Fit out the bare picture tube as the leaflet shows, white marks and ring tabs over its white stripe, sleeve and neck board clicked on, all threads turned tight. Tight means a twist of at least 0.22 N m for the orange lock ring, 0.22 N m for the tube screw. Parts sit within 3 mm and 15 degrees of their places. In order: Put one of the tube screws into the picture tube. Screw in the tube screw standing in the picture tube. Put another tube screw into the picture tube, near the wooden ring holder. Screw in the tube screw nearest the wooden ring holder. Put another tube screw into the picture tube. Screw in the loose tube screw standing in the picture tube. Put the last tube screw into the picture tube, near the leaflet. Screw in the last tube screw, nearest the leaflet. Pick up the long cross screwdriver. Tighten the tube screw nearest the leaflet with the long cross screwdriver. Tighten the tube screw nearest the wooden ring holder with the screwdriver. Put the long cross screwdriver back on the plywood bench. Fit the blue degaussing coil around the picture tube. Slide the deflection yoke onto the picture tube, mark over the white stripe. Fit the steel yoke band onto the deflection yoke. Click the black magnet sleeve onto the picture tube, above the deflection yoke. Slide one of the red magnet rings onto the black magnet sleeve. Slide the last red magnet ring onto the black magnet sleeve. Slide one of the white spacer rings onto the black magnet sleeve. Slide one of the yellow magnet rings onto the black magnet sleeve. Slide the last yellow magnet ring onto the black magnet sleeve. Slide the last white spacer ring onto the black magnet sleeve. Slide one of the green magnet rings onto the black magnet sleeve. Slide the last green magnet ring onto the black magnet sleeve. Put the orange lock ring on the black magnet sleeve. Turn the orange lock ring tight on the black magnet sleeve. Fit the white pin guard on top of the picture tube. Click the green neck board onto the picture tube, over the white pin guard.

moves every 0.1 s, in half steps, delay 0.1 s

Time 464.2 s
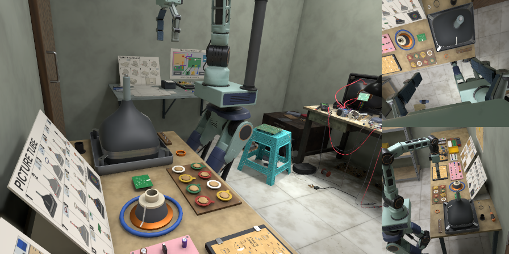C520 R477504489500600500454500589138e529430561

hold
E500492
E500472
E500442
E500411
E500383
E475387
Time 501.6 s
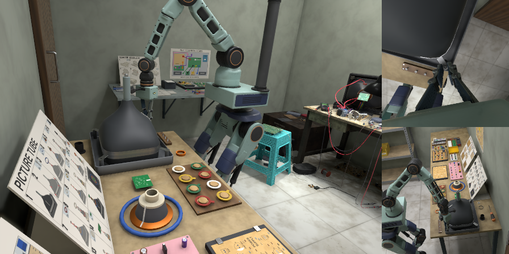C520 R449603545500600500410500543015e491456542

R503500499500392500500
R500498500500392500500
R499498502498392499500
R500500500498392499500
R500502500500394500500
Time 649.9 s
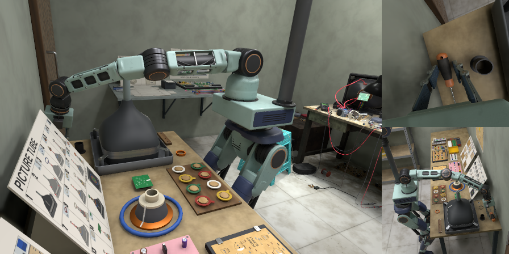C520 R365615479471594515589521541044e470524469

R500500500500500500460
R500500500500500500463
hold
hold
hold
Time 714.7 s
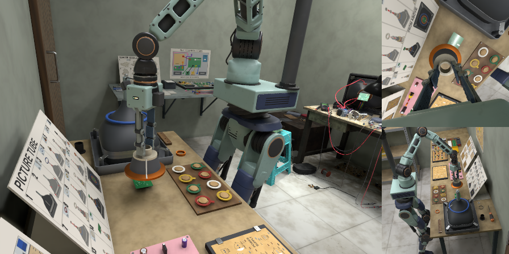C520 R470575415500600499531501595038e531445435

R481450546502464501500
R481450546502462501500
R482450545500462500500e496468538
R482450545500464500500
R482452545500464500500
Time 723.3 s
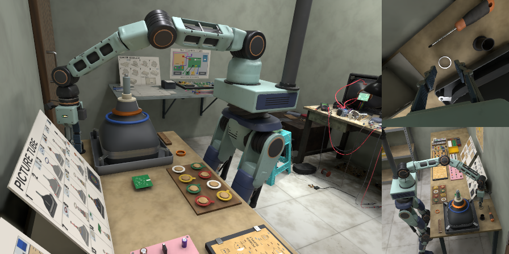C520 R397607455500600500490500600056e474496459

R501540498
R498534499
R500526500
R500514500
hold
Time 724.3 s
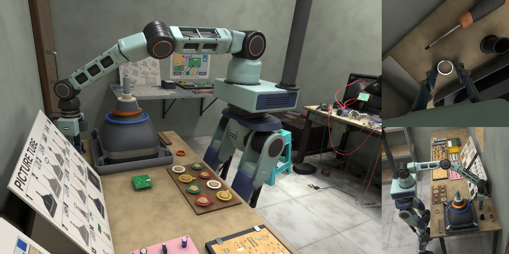C520 R397617455500600499490501600044e473504460

hold
hold
hold
hold
R500478500
R499452502e506466488
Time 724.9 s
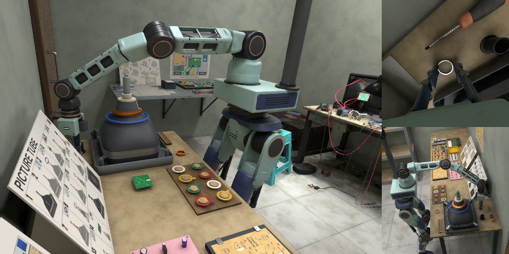C520 R397617455500600499490501600043e473504460

R501426503
R504414506
R503402513
R504402518
R506402523
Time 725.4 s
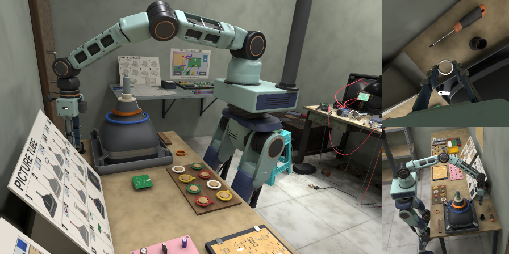C520 R397597456499600499490501600043e476487458

R509404527e518438500
R511404532
R511406535
R516410539
R519412543
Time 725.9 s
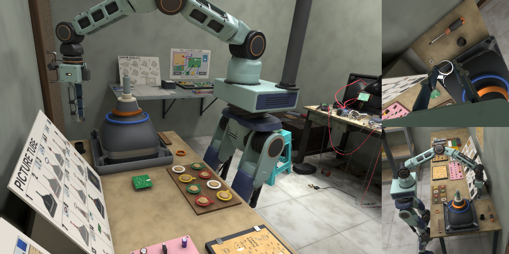C520 R400570464499600499491501600043e482468459

R526414547
R529416548
R536422549
R542424550e537446512
R551430550
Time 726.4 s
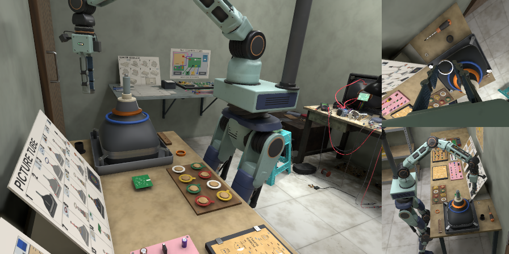C520 R407547478499600499490501600043e490450465

R557434551
R564442550
R572452548
R578468537
R574482531
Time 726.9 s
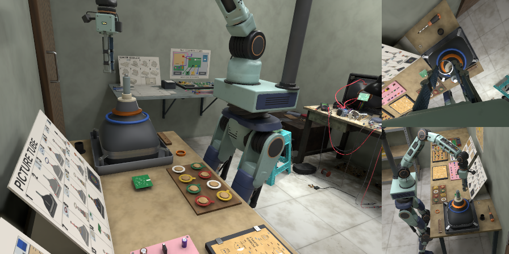C520 R424530491499600499490501600043e505433470

R555500519e538476504
R531514509e516494495
R513514502e504500497
R504506502
hold
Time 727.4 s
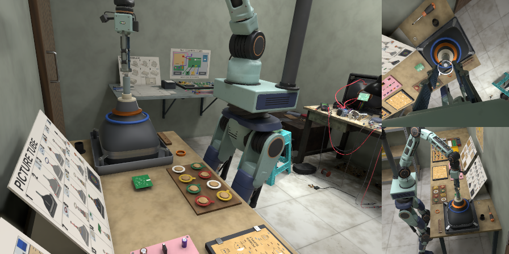C520 R436529496500600499490501600043e514427472

hold
R498518499
R498536499
R500546500
R500546500
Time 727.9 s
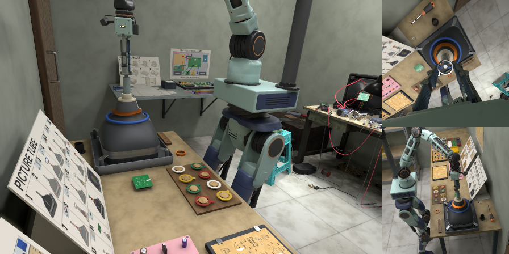C520 R436534496500600500491500600043e513428471

R500546500
R500546500
R500546500
R500544500
R500544500
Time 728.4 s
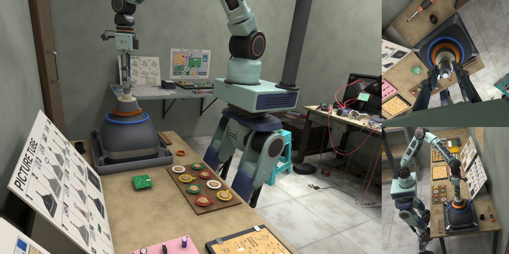C520 R436547496500600500490500600043e507432470

R500542500
R500534500
R502522501500500500513
R500510500
hold
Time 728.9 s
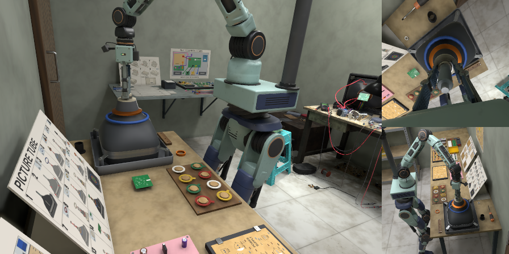C520 R436557496500600500491500600043e502436469

hold
hold
hold
R500480500e511496492
R500456500e521486495
R500432500
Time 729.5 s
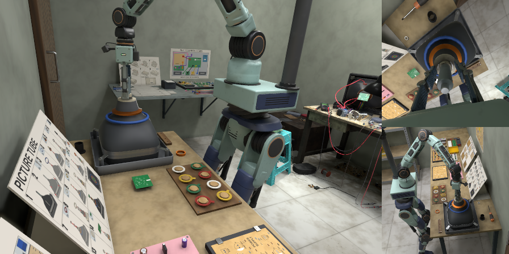C520 R436555496500600500491500600056e503436468

R497418501
R482426495
R460448491
R438494489
R424536486501500498490
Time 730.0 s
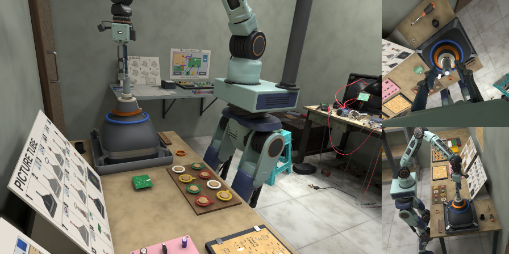C520 R432536495499600500490500600056e508431470

R418560485
R422568485
R428570488e436574494
R429574486
R430578487
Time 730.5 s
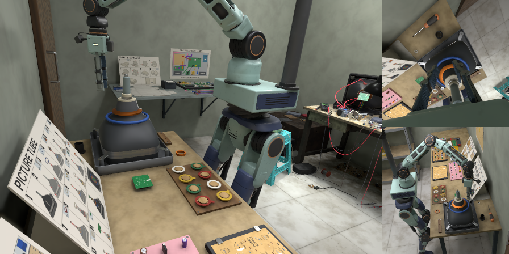C520 R411551491501600500490500600046e489449468

R436580490
R442582491
R445586488
R451590491
R456592494
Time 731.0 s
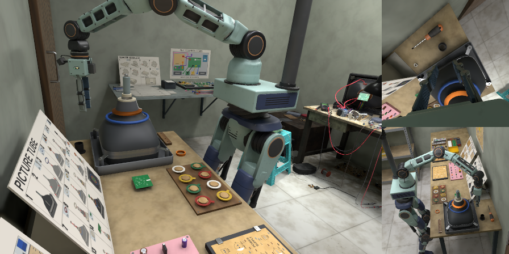C520 R394573488501600500490500600046e474472472

R467590494
R478584495
R487564498
R494544499
R497520501
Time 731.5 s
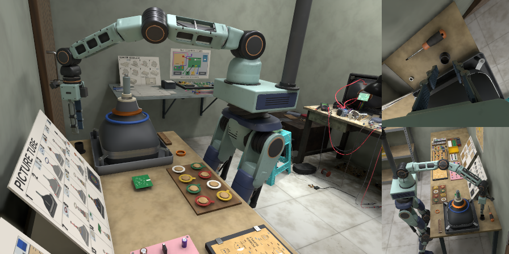C520 R387595486501600500490500600046e467493478

R500506500
hold
hold
R501522498
R501542498
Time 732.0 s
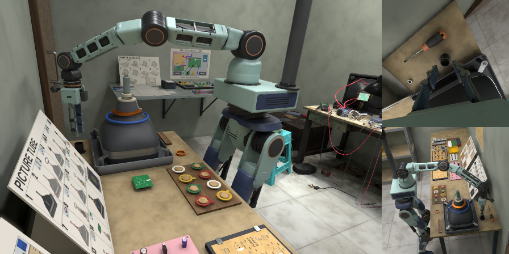C520 R386598486500600500490500600046e467495478

R501550498e499540497
R499544497e499538497
R499540497e500534504
R499532502e502524505
R500518500e501512503
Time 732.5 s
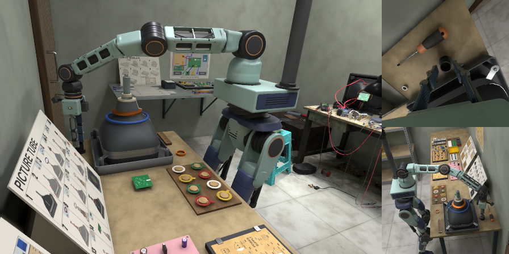C520 R386609486500600500490500600046e466505479

R500506500e501502503
hold
R499498502500502500476
hold
hold
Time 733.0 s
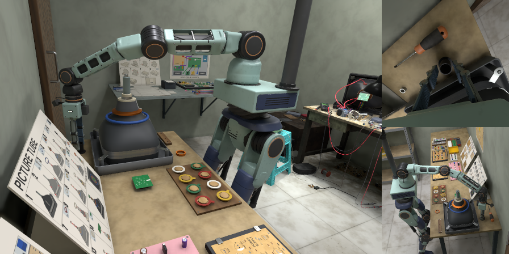C520 R386612486500600500491500600044e466506479

hold
hold
hold
hold
hold
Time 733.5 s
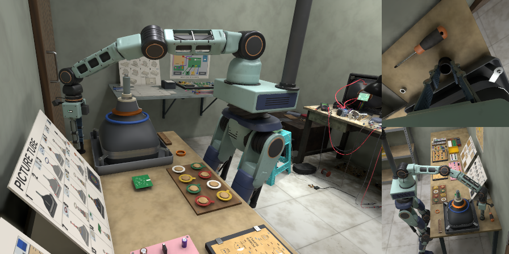C520 R386612486500600500491500600032e466506479

R504480497
R508454493
R521428486
R533416483
R540410482
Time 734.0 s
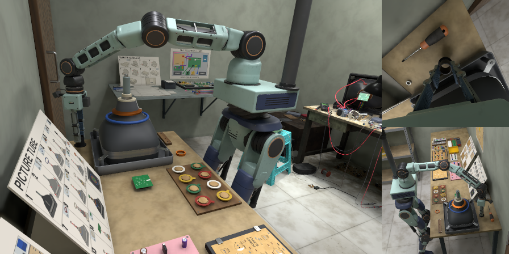C520 R390600484499600500491500600032e468496475

R542408483
R544408489
R545408491e543418472
R547408497e547424474
R545408500
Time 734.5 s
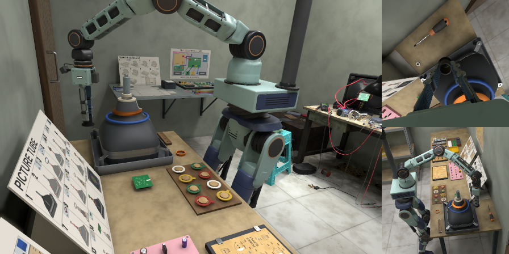C520 R401575481499600500491500600032e478469466

R545406505
R545408509501500498500
R545408514
R544410520
R542410523
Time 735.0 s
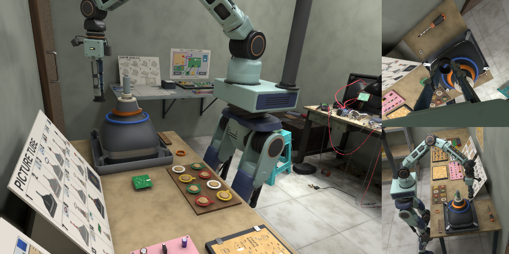C520 R414550483499600500491500600032e492448464

R542410528e547450513
R539416533
R534426535
R525444531
R517468524
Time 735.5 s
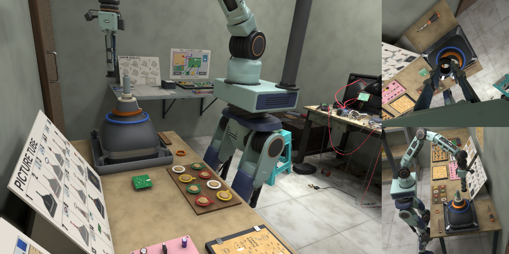C520 R425527491499600500491500600032e506433469

R509486513
hold
hold
hold
R520502505
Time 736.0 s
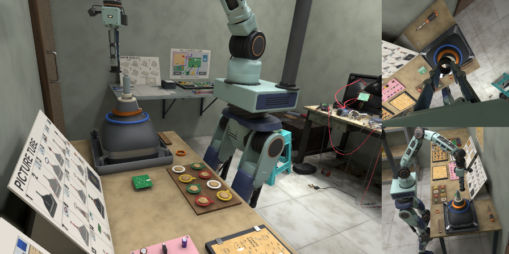C520 R426525494500600500491500600032e508431471

R542502510
R546504512
R538508510
R520514505
R508518502
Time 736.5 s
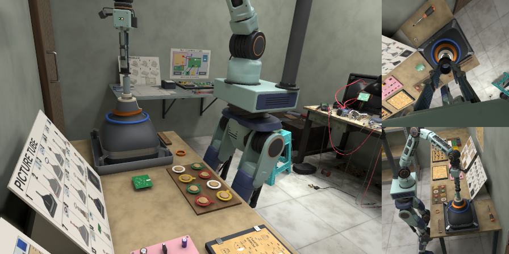C520 R436526496499600500491500600032e515426473

R503520499
R500518500e492508489
hold
hold
R500500500
